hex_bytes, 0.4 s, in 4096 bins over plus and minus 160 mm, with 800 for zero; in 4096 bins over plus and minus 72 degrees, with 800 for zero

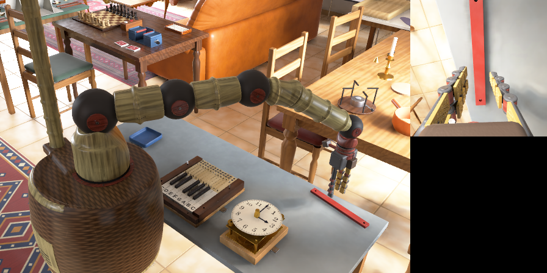R 508 1023 1227, 1 100 0, -79 1 -62, 41. Base. Camera 1095, 1 54 84, 100 -2 0

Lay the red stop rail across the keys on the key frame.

7E781695F800800800B06800800800
